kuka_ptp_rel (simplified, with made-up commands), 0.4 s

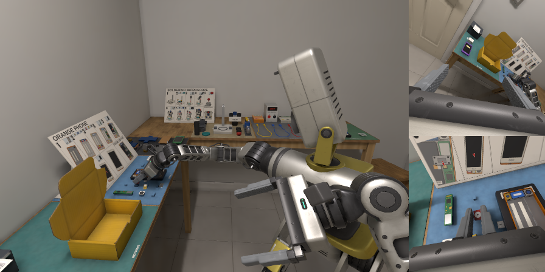R joints -35 64 50 115 -142 73 46, 386 -607 815, 56 -53 -63, -68 -73 0, 16. L joints 70 27 -26 124 -111 88 52, 427 41 1034, 56 -71 -42, -57 -70 43, 110. Torso joints 206. Camera 686 258 1322, -58 -74 -34, -78 62 -2

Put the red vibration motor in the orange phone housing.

R: PTP_REL {A1 -2.58, A2 -11.17, A3 13.22, A4 7.74, A5 3.52, A6 5.92, A7 -11.00}
R: GRIP(13.9)
